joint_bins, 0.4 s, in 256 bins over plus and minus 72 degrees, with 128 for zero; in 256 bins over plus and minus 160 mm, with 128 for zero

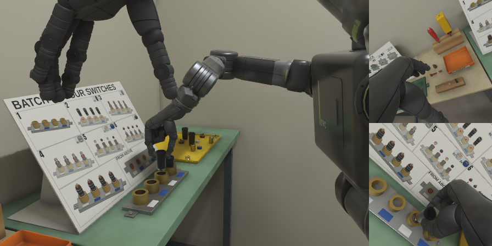R joints 106 31 -97 116 58 -83 90, 492 -66 90, 1 0 -100, 100 -4 1, 11, tips 15 29 124, 15 63 126, 7 45 63, -11 43 56, -22 42 51. L joints 108 71 -55 107 85 -102 33, 439 370 311, 0 0 -100, -100 0 0, 96, tips 15 12 123, 21 -106 124, 4 -106 125, -13 -107 122, -28 -104 102. Torso joints 215. Base. Camera 325 672 343, 13 -97 -22, -99 -13 -2

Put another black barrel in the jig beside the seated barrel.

128 128 128 128 127 128 128 0 128 128 128 128 128 128 128 128 128 128 128 128 128 128 128 128 128 128 128 128 128 128 255 128 128 128 128 128 128 128 128 128 128 128 128 128 128 128 128 128 128 128
